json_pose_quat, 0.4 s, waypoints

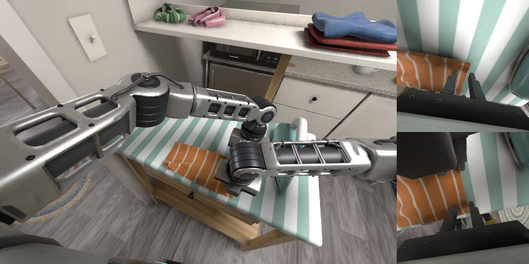R 312 -68 893, 14 -5 -99, -29 -96 0, 28. L 397 -93 894, -21 6 -98, -29 -96 0, 27. Base. Head 9 49. Camera 117 12 1355, 65 10 -75, 15 -99 0
{"right": {"position": [0.312, -0.068, 0.893], "rotation": [0.012, 0.986, -0.147, 0.075], "gripper": 0.028}, "left": {"position": [0.397, -0.093, 0.894], "rotation": [0.016, -0.983, 0.145, 0.109], "gripper": 0.027}, "base": [0.000, 0.000, 0.000], "head": [0.151, 0.848]}

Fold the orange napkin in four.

{"right": {"position": [0.315, -0.071, 0.876], "rotation": [0.013, 0.986, -0.147, 0.071]}, "left": {"position": [0.398, -0.095, 0.878], "rotation": [0.016, -0.983, 0.149, 0.109]}, "head": [0.152, 0.846]}
